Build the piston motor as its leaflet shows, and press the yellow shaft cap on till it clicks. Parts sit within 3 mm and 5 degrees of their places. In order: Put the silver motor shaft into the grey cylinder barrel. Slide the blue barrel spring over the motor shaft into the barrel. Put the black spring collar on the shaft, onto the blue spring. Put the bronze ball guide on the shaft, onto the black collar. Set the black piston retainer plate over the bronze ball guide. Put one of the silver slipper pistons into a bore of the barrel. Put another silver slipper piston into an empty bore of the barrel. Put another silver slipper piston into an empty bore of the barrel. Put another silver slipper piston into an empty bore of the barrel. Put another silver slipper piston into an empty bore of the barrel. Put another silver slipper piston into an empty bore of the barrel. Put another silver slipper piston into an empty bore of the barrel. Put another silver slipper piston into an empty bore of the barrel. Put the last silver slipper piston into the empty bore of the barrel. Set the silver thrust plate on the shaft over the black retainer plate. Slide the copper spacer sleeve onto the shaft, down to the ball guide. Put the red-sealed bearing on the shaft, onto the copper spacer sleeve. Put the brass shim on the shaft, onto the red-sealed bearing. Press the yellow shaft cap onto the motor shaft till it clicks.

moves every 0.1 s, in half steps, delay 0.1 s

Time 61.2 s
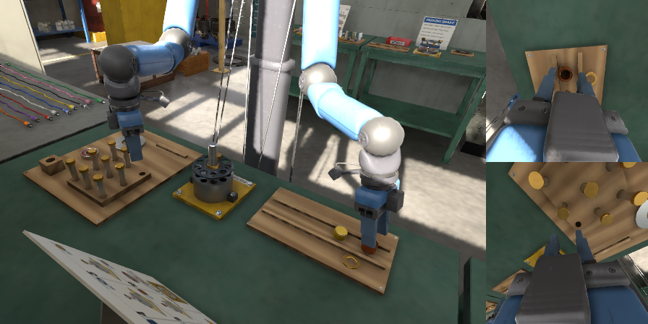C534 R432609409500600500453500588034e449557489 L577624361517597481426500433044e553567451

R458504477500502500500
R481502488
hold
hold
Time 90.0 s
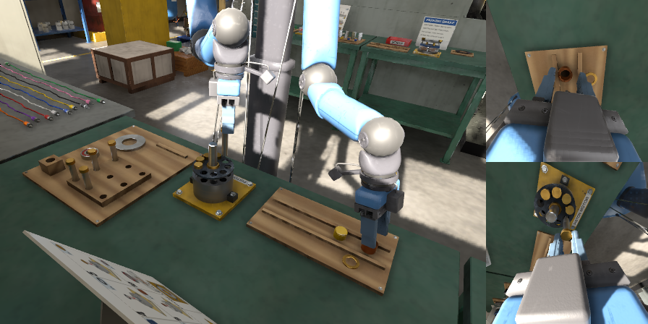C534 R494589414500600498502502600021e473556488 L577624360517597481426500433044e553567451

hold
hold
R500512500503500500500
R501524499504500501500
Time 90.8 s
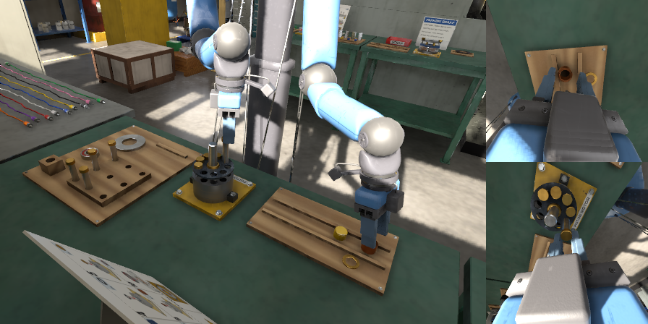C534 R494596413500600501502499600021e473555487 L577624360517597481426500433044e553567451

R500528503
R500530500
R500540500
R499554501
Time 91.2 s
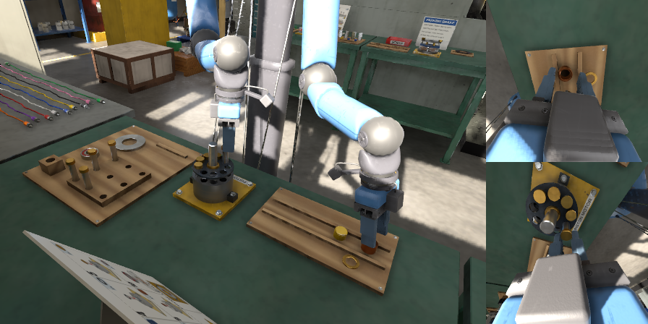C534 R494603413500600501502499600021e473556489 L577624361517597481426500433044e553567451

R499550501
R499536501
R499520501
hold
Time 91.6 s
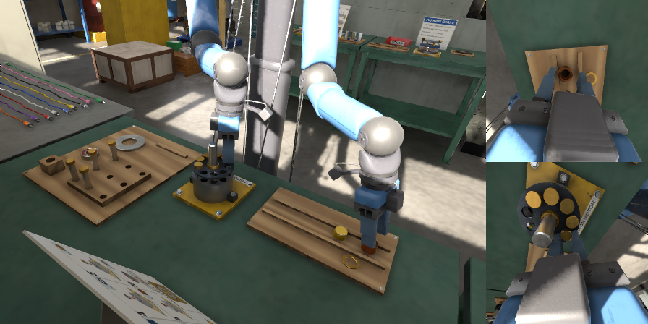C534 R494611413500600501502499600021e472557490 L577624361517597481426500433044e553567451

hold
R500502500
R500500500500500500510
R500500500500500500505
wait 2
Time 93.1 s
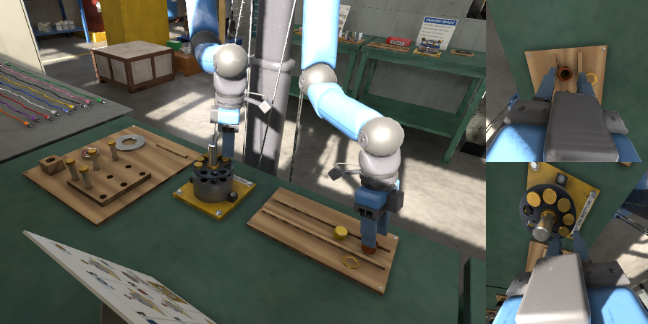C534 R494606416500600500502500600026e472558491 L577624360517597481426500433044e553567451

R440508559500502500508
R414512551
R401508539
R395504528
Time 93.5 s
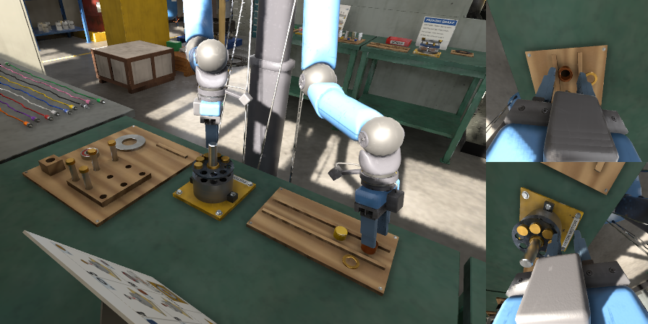C534 R480607427500600500503500600034e466564502 L577624361517597481426500433044e553567451

R393504521
R393504515501502501500
R390504512
R390504509499502501500
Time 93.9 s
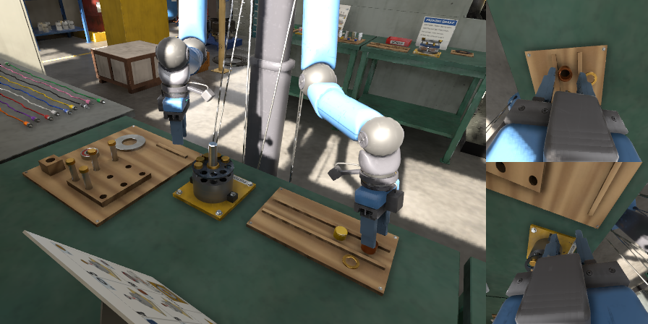C534 R456608432500600500504500600034e459567509 L577624360517597481426500433044e553567451

R391504508
R391502505
R391502502
R394504502501502501500
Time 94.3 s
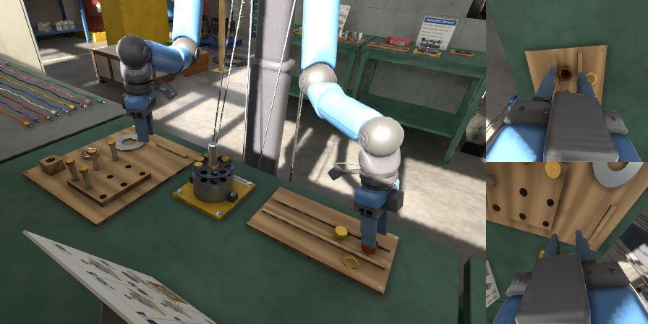C534 R432609434501600500504500600034e452567510 L577624361517597481426500433044e553567451

R400506502
R424506500
R452504502
R479502502
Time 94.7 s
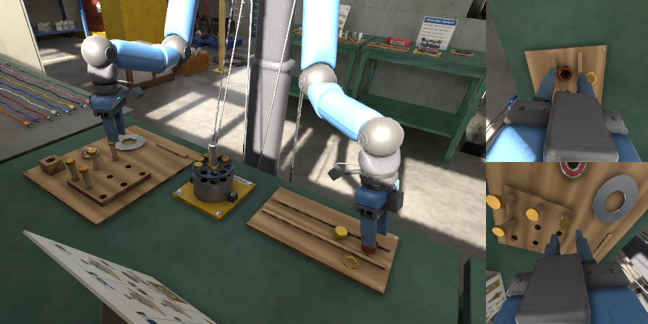C534 R413610434501600500505500600034e445565506 L577624360517597481426500433044e553567451

hold
hold
hold
hold
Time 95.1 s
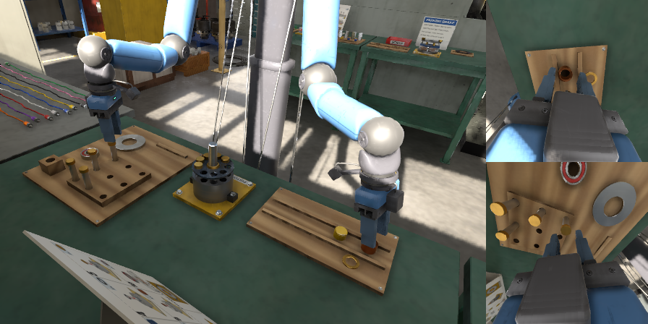C534 R412610435500600500505500600034e444565506 L577624361517597481426500433044e553567451

R500508500
R500518500
R500522500
R500520500
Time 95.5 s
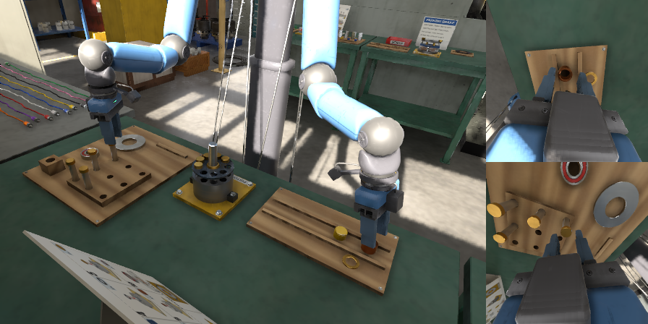C534 R412613434500600500505500600034e444565506 L577624361517597481426500433044e553567451

hold
hold
R500500500500500500466
hold
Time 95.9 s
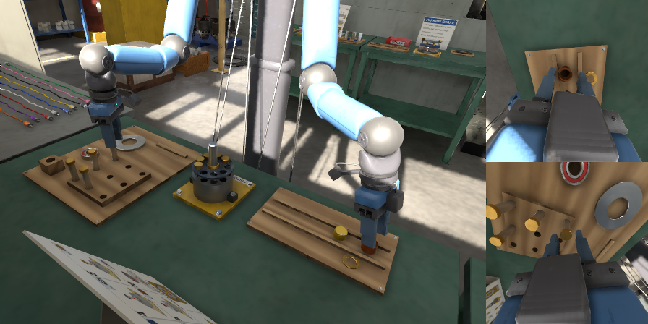C534 R412615434500600500505500600034e445565506 L577624361517597481426500433044e553567451

hold
hold
hold
hold
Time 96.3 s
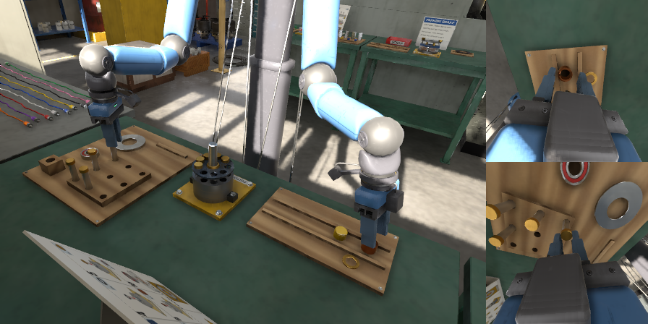C534 R412615434500600501505499600021e445565506 L577624361517597481426500433044e553567451

hold
hold
R500482500
R500460500497500500500
R500432500493500502500
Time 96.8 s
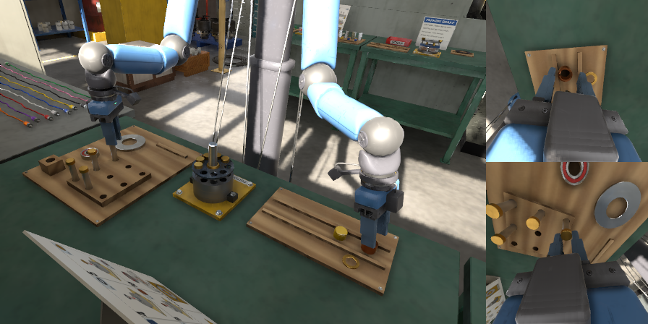C534 R412612434500600500505500600021e444565506 L577624361517597481426500433044e553567451

R503410497492502503500
R518410495487502505500
R541424492483504506500
R572450490483514503500
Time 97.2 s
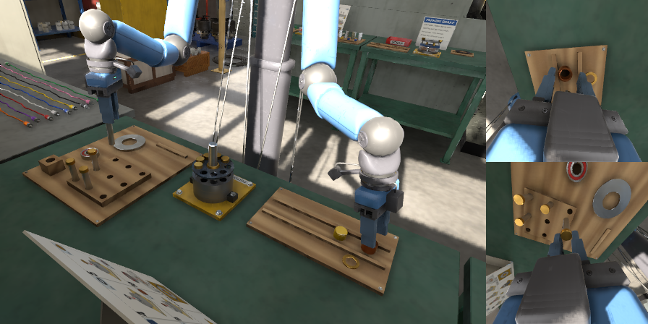C534 R414595433497600491506509599021e445565506 L577624361517597481426500433044e553567451

R596470485487522499500
R607486485493524493500
R608494484495524490500
R608498484497522492500
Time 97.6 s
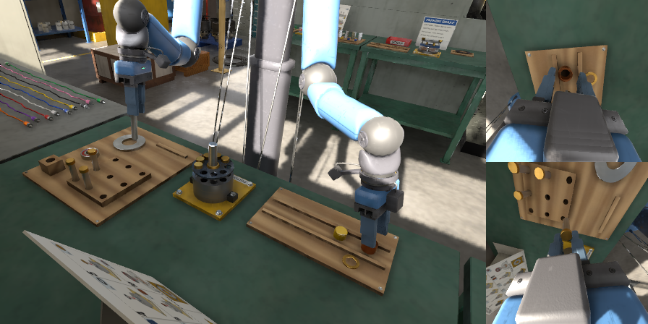C534 R435589430496599484522517596021e452567509 L577624361517597481426500433044e553567451

R607500482498522490500
R608498481501522490500
R608498478501522490500
R607496474503522491500
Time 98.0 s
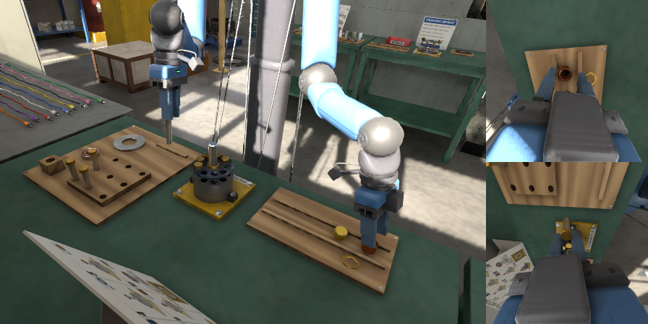C534 R459588425499599484539515591021e458567507 L577624361517597481426500433044e553567451

R605498472507522493500
R602498467510522495500
R598500460511522497500
R589500449513522498500
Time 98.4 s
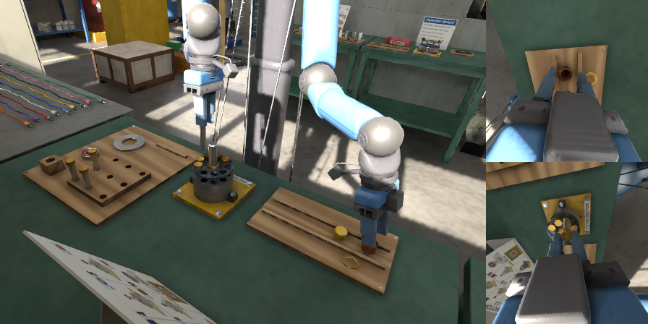C534 R479588419501599488553509585021e466563498 L577624361517597481426500433044e553567451

R577502444511522500500
R551502452510516501500
R523502464510508501500
R504500481
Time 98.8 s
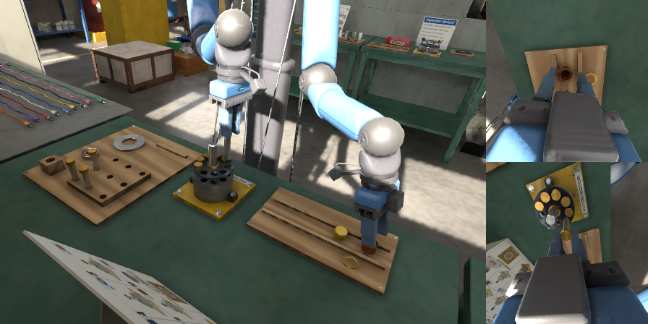C534 R495589408500600498565502576021e474553484 L577624360517597481426500433044e553567451

R498498496
hold
hold
R500512500
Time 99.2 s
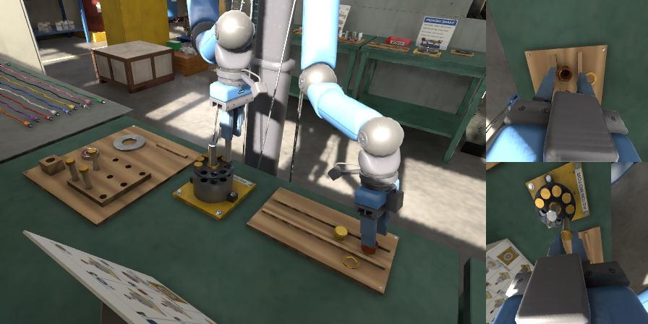C534 R496589406500600500566500575021e475550481 L577624361517597481426500433044e553567451

R500526500
R500530500
R499528501
R499528501
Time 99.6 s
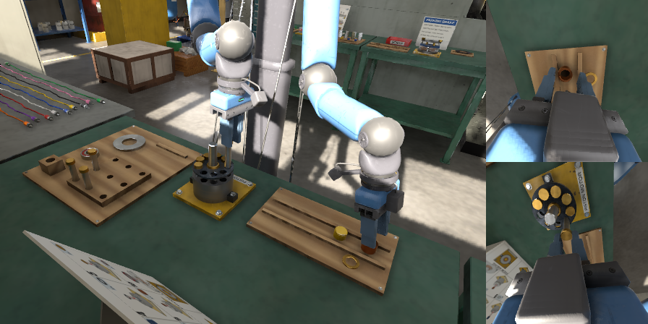C534 R496595406500600500566500575021e475551481 L577624360517597481426500433044e553567451

R499528501
R500528500
R500530500
R500542500
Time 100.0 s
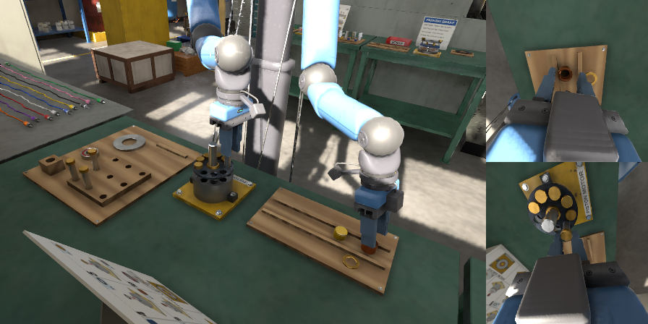C534 R496600406500600500566500575021e474551482 L577624361517597481426500433044e553567451

R500554500
R500548500
R499532501
R499518501
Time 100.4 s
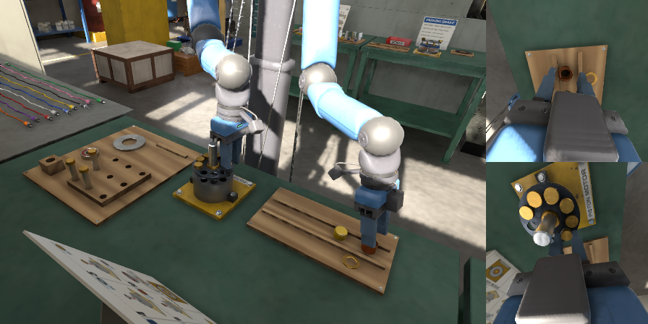C534 R496610406500600500566500575021e474552483 L577624361517597481426500433044e553567451

hold
hold
R500502500
R500500500501500499510
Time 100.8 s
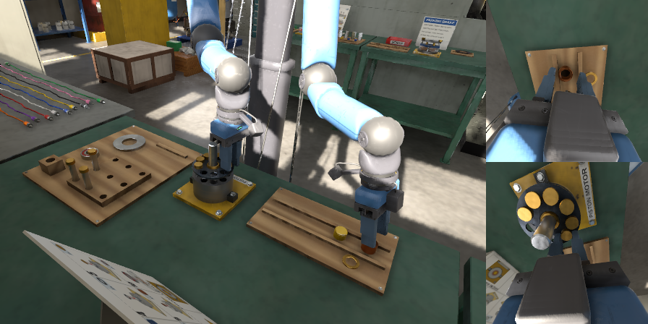C534 R496611406500600500566500575021e474552483 L577624361517597481426500433044e553567451

R500500500501500499505
hold
hold
hold
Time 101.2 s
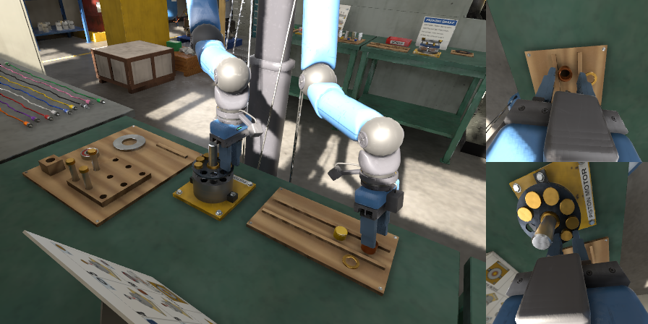C534 R496611406501600501566499575028e474552482 L577624360517597481426500433044e553567451

hold
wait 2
R500484500
R497468497
R488460481500494500500
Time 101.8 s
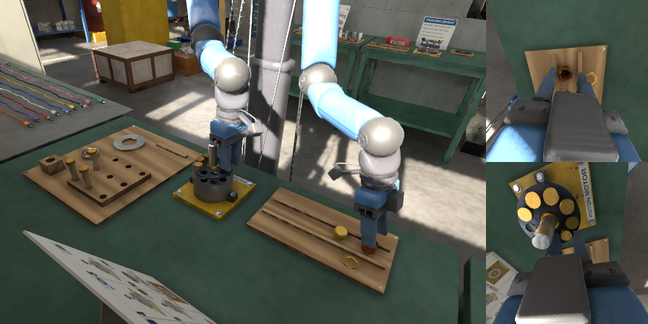C534 R496611406501600501566499575026e474552483 L577624361517597481426500433044e553567451

R476462464500486500500
R457474449500478500500
R439490443500474500508
R427500449500470500500
